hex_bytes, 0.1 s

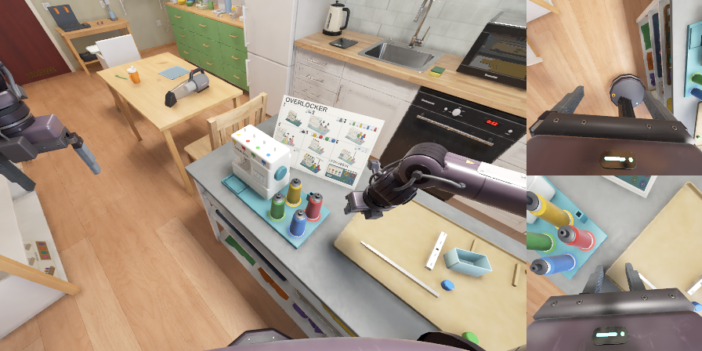R 285 562 351, -1 95 30, 100 0 4, 41. L -421 333 293, 1 100 -4, 92 1 38, 110. Base. Head -6 48. Camera 730, 0 75 66, 100 0 0

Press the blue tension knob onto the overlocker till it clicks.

7B49238227B68228E7A1A800800800800800800000800800800800800
